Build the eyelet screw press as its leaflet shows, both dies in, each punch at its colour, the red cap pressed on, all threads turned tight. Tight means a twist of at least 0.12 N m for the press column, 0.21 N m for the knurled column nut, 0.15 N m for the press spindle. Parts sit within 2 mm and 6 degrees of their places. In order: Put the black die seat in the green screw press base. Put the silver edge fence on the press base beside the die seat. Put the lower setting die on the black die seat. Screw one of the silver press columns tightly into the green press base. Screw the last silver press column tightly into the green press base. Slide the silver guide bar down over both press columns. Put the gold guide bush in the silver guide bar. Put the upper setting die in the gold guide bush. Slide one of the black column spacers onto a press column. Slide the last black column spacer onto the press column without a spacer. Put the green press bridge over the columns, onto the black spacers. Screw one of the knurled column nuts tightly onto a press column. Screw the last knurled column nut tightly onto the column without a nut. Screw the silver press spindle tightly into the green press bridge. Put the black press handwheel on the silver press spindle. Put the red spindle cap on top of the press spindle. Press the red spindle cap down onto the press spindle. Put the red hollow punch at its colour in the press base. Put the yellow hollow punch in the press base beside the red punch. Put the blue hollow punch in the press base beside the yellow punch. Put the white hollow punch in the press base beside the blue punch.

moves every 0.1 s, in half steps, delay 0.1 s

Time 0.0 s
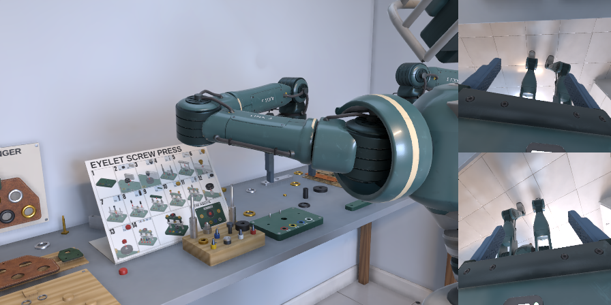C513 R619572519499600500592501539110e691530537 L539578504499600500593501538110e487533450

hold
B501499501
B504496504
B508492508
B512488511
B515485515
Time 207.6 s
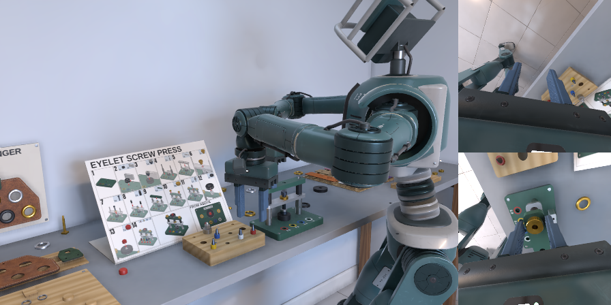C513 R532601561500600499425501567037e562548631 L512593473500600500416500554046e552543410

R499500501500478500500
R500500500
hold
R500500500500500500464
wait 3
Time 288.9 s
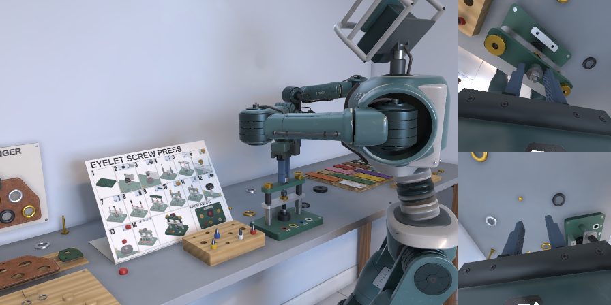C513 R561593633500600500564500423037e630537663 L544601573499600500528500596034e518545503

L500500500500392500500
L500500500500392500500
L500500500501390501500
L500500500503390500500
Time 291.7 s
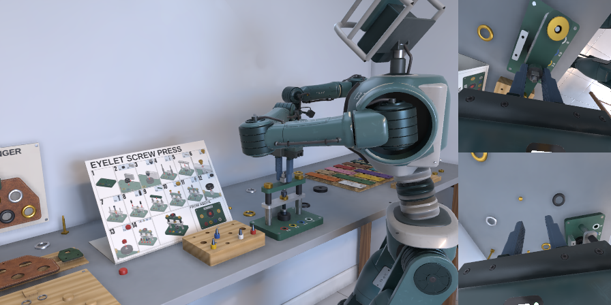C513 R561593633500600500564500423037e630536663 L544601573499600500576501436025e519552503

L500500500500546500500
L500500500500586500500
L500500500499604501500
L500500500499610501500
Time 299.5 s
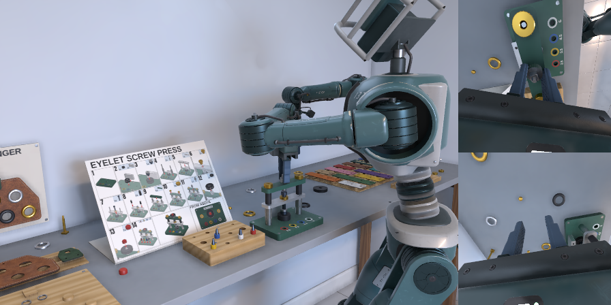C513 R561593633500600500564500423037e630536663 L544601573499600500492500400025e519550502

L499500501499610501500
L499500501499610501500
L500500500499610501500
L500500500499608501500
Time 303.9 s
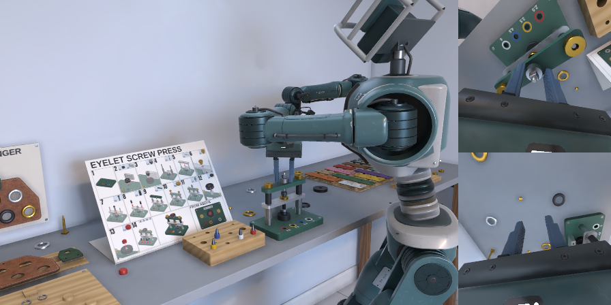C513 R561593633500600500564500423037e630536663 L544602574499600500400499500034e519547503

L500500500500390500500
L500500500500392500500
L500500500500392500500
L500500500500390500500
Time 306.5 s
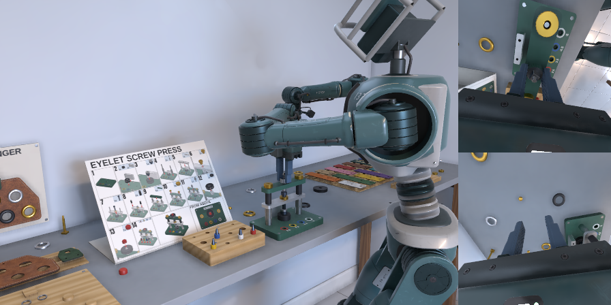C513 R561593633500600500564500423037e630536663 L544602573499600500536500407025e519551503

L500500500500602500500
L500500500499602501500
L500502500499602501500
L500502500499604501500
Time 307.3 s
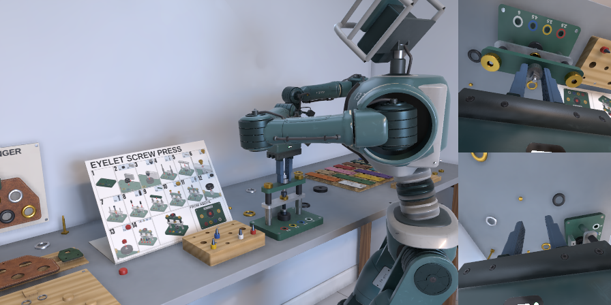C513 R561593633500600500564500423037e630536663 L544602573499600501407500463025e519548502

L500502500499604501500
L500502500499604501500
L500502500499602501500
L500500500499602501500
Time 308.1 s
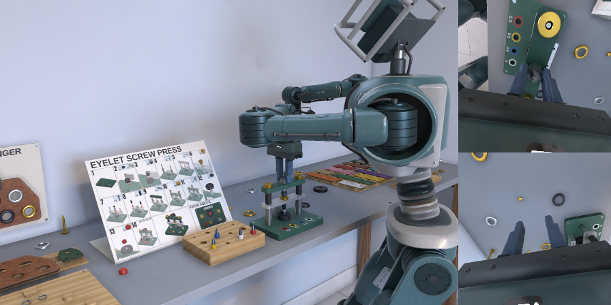C513 R561593633500600500564500423037e630536663 L544602573499600500452500588025e518546503

L500500500500604500500
L500500500500602500500
L500500500499602501500
L500500500499604501500
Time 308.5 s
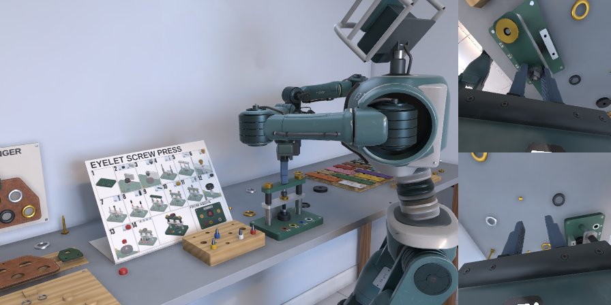C513 R561593633500600500564500423037e630536663 L544602573499600500537500593025e518545503

L500500500500604500500
L500500500500604500500
L500502500500592500500
L500502500500574500500
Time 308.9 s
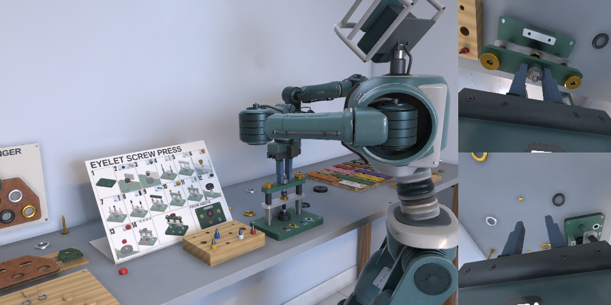C513 R561593633500600500564500423037e630536663 L544602574499600500585500552026e518544503

L500500500500560500500
L500500500500554500500
L500500500500544500500
L500500500500522500500
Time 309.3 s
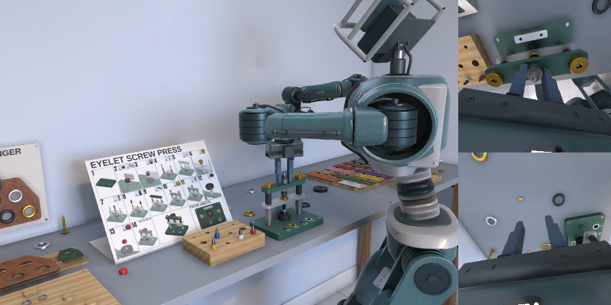C513 R561593633500600500564500423037e630536663 L544602574500600500599500516026e518544503

hold
hold
R500500500500500500532 L500500500500502500510
hold
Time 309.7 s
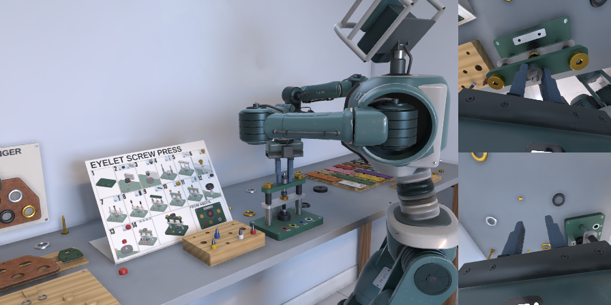C513 R561593633500600500564500423040e630536663 L544602574500600500599500513029e518544503

R500502500
hold
hold
hold
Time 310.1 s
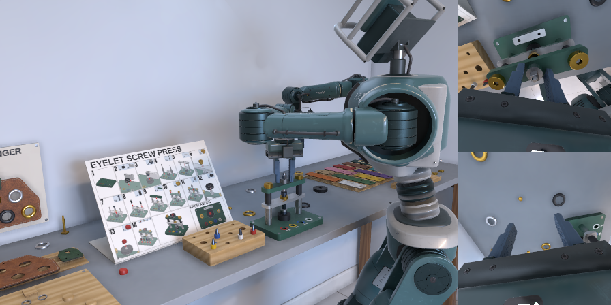C513 R561593633500600500564500423069e630536663 L544602574500600500599500513035e518544503

R503504503 L499486499
R510510506 L500466497500498500500
R516518512 L496452483500494500500
R521524516500502500500 L487450457500488500500
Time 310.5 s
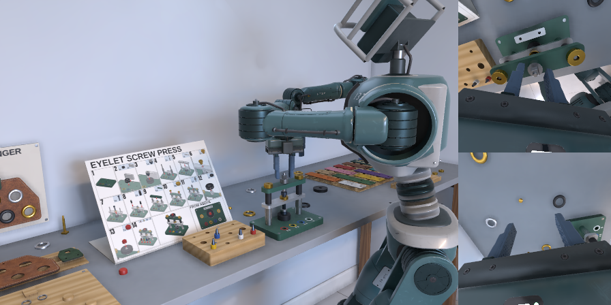C513 R563595635500600500564500423069e633537663 L544596572500600500599500515035e518541501

R524528518 L477462429500484500500
R528532520 L472484411500482500500
R531536522 L469498403499480499500
R533540526500502500500 L468502400499478499500
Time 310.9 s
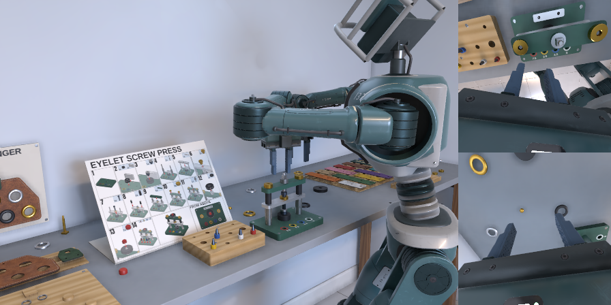C513 R570603640500600500563500422069e640542662 L537591551500600500595500531035e514539482

R534542528 L468502397499476499500
R536542526501502499500 L470502398499476499500
R536542526 L468502400499476499500
R534542528500502500500 L467502399500474500500
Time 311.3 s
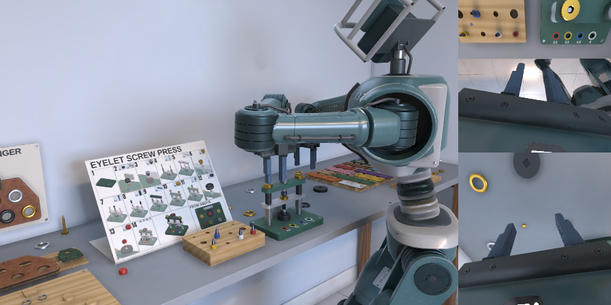C513 R576611645500600500562500421069e649546660 L531591531500600500589500545035e516540457

R536542526 L468502400500474500500
R536540526500502500500 L468502400497476500500
R533540526 L467502401497476500500
R534540525 L467502401500476500500
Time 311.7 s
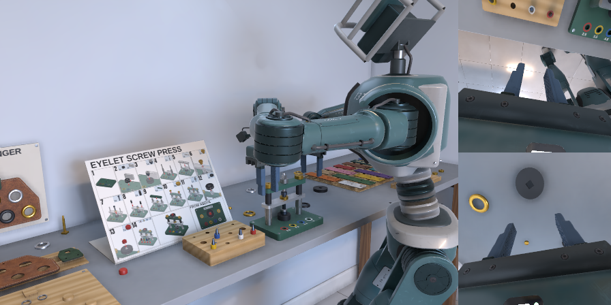C513 R583620651500600500561500421069e656548657 L523592509500600500579500562035e527541434

R533538523501502499500 L467502399500476500500
R528532522 L467502401500478500500
R525530520 L467502404500480500500
R522528517 L469502414497482500500
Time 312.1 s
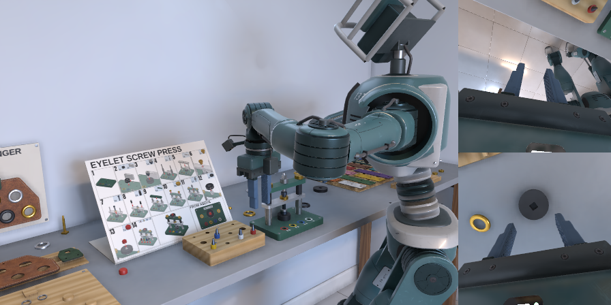C513 R590628656500600500560500420069e660548655 L516592487500600501567499574035e543543416

R521524516 L474502426497486500500
R518518513 L479500442500490500500
R512512508 L488500460500492500500
R504506504500502500500 L495500482
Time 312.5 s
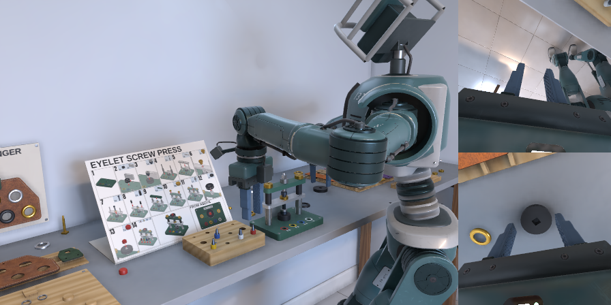C513 R593632659500600500560500420069e662548654 L512592474500600500560499580035e552543410

hold
hold
hold
R498504496500508500500 L500500500
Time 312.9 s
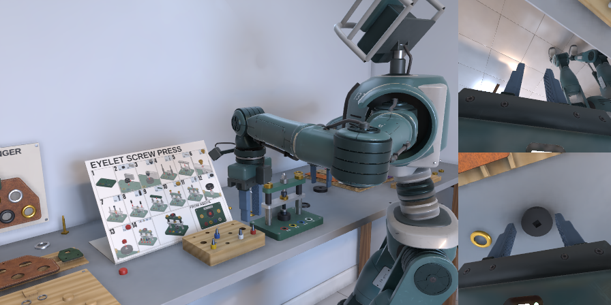C513 R593632659500600500559500419069e662548654 L512592473500600500560500580035e552543410

R495506493499516501500
R495508493499516501500
R497512495499514501500e488488508
R497520497e479486511
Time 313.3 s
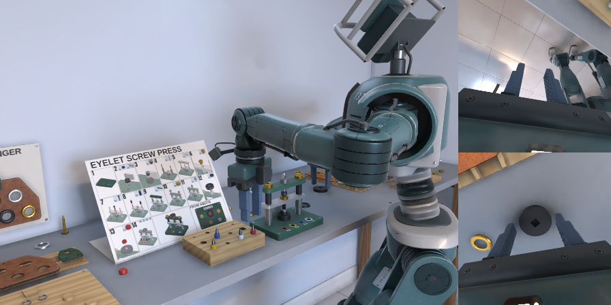C513 R593635657499600499549499413069e660547655 L512592473500600500560500580035e552543410

R499524499500502500500
R499516499
R500506500
hold
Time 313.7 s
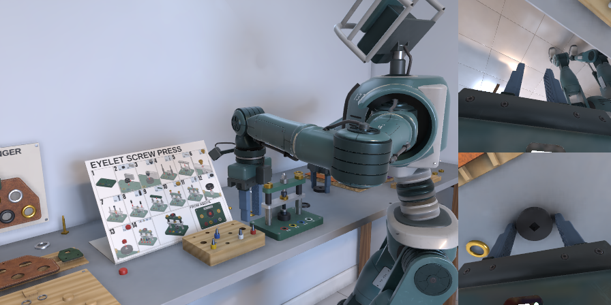C513 R592638657499600499549500413068e658546656 L512592473500600500560500580035e552543410

hold
R500500500500500500460
R500500500500500500460
R500502500500500500460
R501502499500500500460
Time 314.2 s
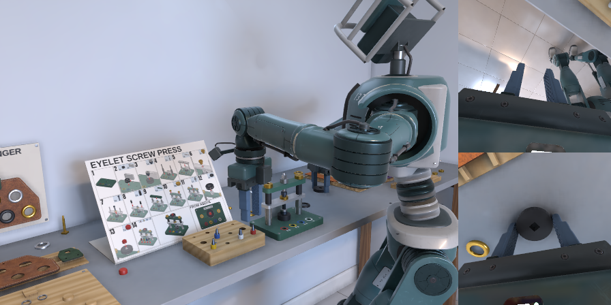C513 R592638657499600499549500413056e658546656 L512592473500600500560500580035e552543410

R501502499500500500490
R501502501500500500490
R500490500500502500490
R498472496
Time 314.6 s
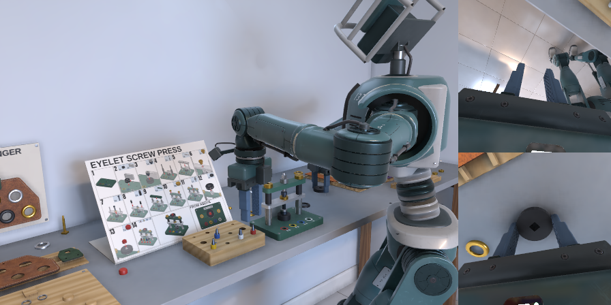C513 R593637657499600499548500413056e658546656 L512592473500600500560500580035e552543410

R487454481500504500500
R475444459500506500500
R465442440500508500500
R457446428500510500500
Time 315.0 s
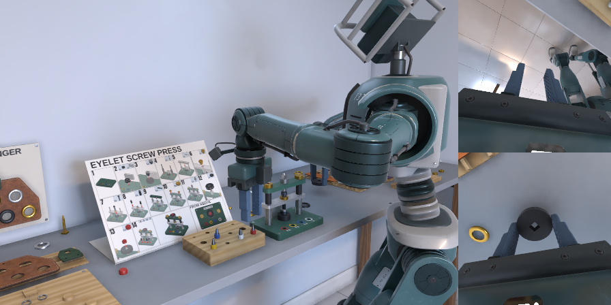C513 R588626649499600499545500411056e659546656 L512592473500600500560500580035e552543410

R453448421500510500500
R452448418500510500500
R452450418500512500500
R451450419499514501500
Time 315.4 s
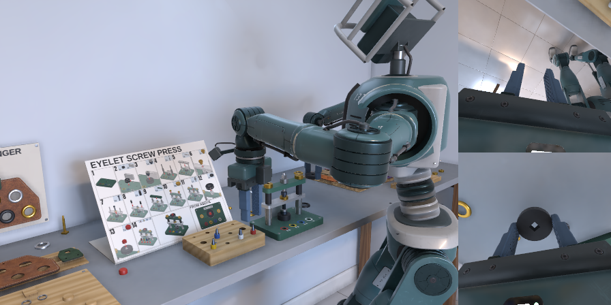C513 R578614631499600500537500407056e646544661 L512592473500600500560500580035e552543410

R451448419499514501500
R452448418499512499500e397472511
R452450418499512499500e391462505
R452450418500512500500 Le500498497
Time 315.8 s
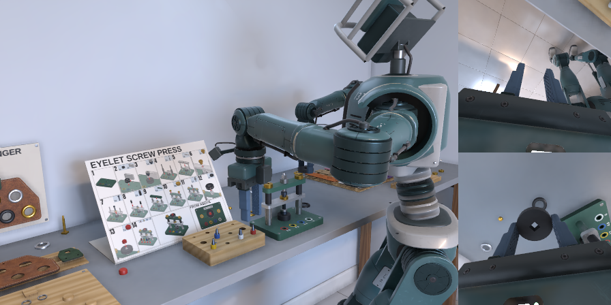C513 R568603613500600499528499404056e623539664 L512592473500600500560500580035e552543410

R454452416499512501500
R451456414499512501500
R449464412499512501500
R448472411499512501500
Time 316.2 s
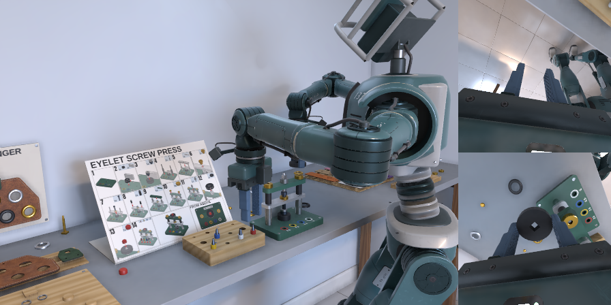C513 R558594595500600499520500402056e598530658 L512592473500600500560500580035e552542410

R451482411500510500500
R455490421500508500500
R462496432499508501500
R470500444499506501500
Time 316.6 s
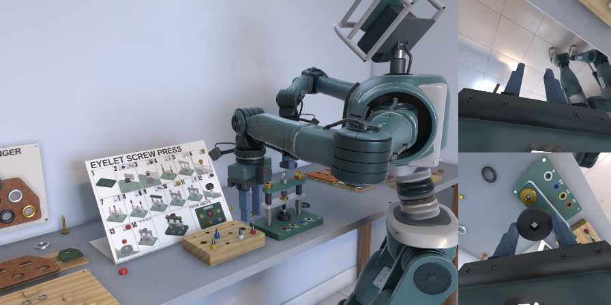C513 R548591576500600499512499401056e578527646 L512592473500600500560500580035e552542410

R481502464e468492469
R492502485
hold
hold
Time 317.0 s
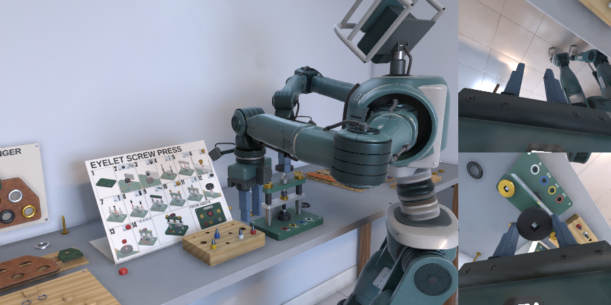C513 R546591573500600499512499401056e574526642 L512592473500600500560500580035e552543410

hold
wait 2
R500504500500502500500
R499508499
R499512499499502499500
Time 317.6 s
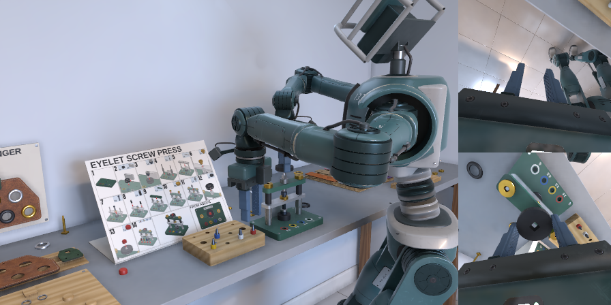C513 R546592573500600499511499401056e574526642 L512592473500600500560500580035e552543410

R500512500500502497500
R500512500
R500510500
R500510500
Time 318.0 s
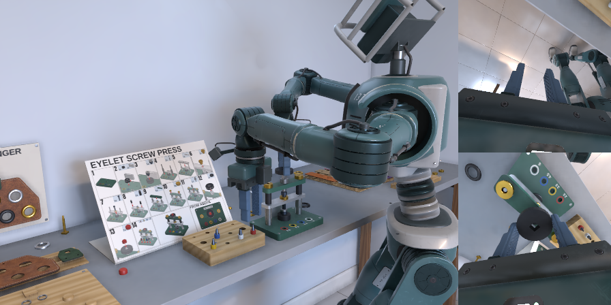C513 R546594573501600499510499400056e573528642 L512592473500600500560500580035e552543410

R500512500
R501512499
R500512500
R500512500
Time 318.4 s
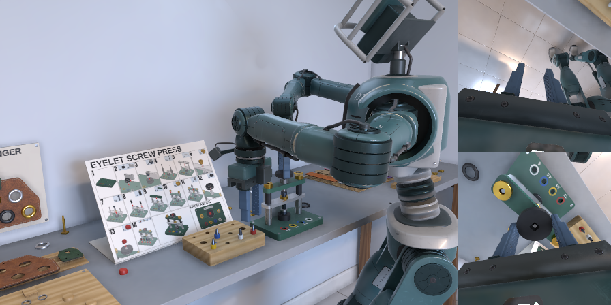C513 R546597572501600499510499400056e572529642 L512592473500600500560500580035e552543410

R500510500
R500508500
hold
hold
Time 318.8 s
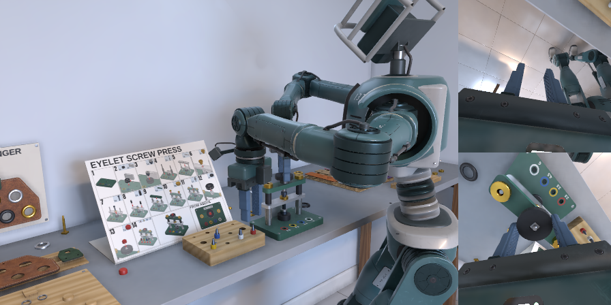C513 R546598572501600499510499401056e572530642 L512592473500600500560500580035e552543410

E503500
E521497
E551493
E581489
E599488
